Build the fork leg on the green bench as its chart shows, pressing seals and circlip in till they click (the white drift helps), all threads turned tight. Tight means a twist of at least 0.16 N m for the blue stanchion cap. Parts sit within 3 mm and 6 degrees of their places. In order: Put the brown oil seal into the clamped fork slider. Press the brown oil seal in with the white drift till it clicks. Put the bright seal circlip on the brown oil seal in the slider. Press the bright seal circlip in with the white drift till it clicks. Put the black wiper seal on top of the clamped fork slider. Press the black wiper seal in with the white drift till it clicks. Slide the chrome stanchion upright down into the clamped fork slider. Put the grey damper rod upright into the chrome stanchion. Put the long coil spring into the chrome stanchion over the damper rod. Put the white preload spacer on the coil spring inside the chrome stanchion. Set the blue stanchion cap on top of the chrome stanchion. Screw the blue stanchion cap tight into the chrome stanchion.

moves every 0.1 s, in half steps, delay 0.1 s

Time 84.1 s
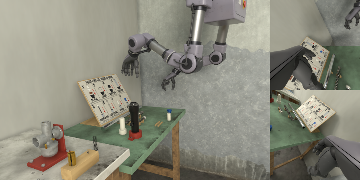C510 R567572647497600495400497491045t515516624i523577625m505577625r489540566l473538560e644511594 L497530550499600503538503408096t515512623i526394624m505394625r484395622l461401605e568514488

hold
L492522500500492500500t500491501i500503501m500504500r500504500l501503502
L484546501500482500500t500487501i499507501m500508500r501508500l501506503
L476570501498474500500t500485501i499510501m500511500r501511500l502508504
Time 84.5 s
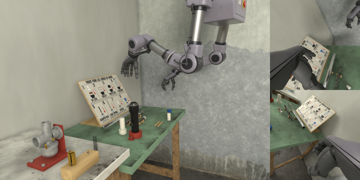C510 R567572647497600495400496491045t515516624i523577625m505577625r489540566l473538560e644511594 L495534550499600503543503410092t515504624i526397625m505398625r484398621l461401605e569514488

L470584502498468500500t500488500i499510500m500511500r501511500l502508503
L464594502498464500500t500489501i499510500m500511501r501511500l502508503
L464598502498462500500t500489500i499510500m500511500r501511500l502508502
L464600502498460500500t500494500i499511500m500511500r501511500l502508501
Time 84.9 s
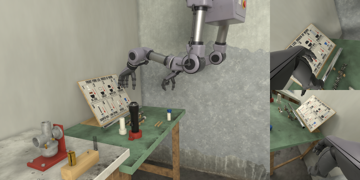C510 R567572647497600495400497491045t515516624i523577625m505577625r489540566l473538560e644511594 L488553551500600502564501423064t515490624i524411626m505412626r486412621l463411609e572514491

L462600502498460502500t500495500i499511500m500511500r500505500l501507500
L462598502498462502500t500497500i500504500m500505500r500505500l501505500
L466590504498466502500i500504500m500504500r500504500l501504500
L472576502500470500500t500497500m500501500
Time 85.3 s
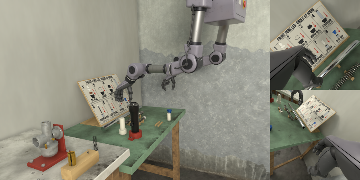C510 R567572647497600496400497491045t515516624i523577625m505577625r489540566l473538560e644511594 L481574551500600500582500443050t515485624i524420626m505421625r486420621l465419609e569513496

L478558503500476500500t500501500i500501500r500501500
L486532501500486502500t500499500i500501500m500501500r500501500l500501500
Lt500501500i500501500
hold
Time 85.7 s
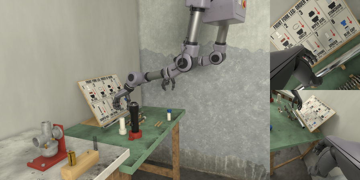C510 R567572647497600496400497491045t515516624i523577625m505577625r489540566l473538560e644511594 L478582551500600500588500453048t515484624i523422626m505422625r486422621l465421609e566512499

hold
L500500500
hold
L498502498
L498500496t500499500
hold
